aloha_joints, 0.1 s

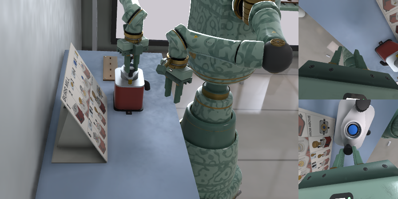R joints 84 -1 -88 78 -137 108 121, 442 73 966, 0 0 -100, -97 -24 0, 26. L joints 83 72 -86 124 114 -103 -77, 375 319 984, 0 0 -100, 31 -95 0, 37. Torso joints 367. Base. Camera 879 1326 1677, -33 -78 -54, -94 34 8
[1.447, 1.249, -1.508, 2.165, 1.993, -1.797, -1.348, 0.34, 1.464, -0.023, -1.545, 1.362, -2.383, 1.893, 2.106, 0.23, 0.367, 0.000, 0.000, 0.000]

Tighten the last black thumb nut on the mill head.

[1.447, 1.248, -1.508, 2.163, 1.993, -1.798, -1.349, 0.34, 1.414, -0.028, -1.477, 1.350, -2.485, 1.969, 2.586, 0.18, 0.367, 0.000, 0.000, 0.000]
